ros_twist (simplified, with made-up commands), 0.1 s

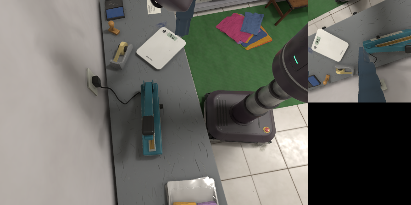R 560 73 390, 0 0 -100, 0 100 0, 116. Camera 590 423 775, 8 -33 -94, -100 -7 -6

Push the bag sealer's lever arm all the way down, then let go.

twist: {linear: {x: 0.001, y: -0.001, z: 0.004}, angular: {x: -0.01, y: 0.00, z: 0.00}}
gripper: {position: 0.101}
